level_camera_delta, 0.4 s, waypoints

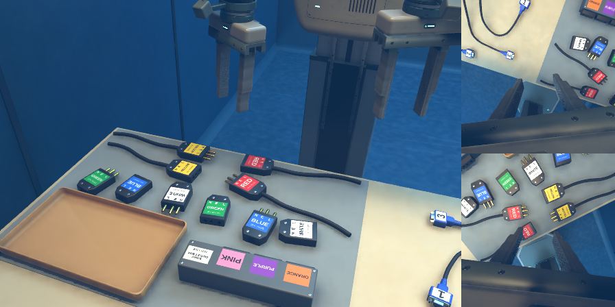R 3 408 787, -5 100 -3, -55 -1 83, 64. L 295 355 644, 0 100 -2, -99 0 -13, 64. Base. Camera 588, 0 57 82, 100 0 0

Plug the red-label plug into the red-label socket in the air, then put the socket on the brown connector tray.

R531568501498573508500 L471516498498423499500 B500500500
